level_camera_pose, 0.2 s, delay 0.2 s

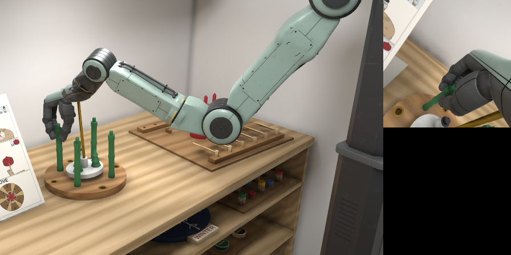R -326 590 1396, -4 100 3, -80 -5 59, 7, tips 20 44 148, 31 71 150, 8 69 149, -13 51 69. Base. Camera 726, 3 36 93, 100 -7 0
R419648599496600503420495559007t500500500i500500500m500500500r500500500 B500500500

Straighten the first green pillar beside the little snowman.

R419651599496600503420495559000t503525490i497486495m499489495r500501499
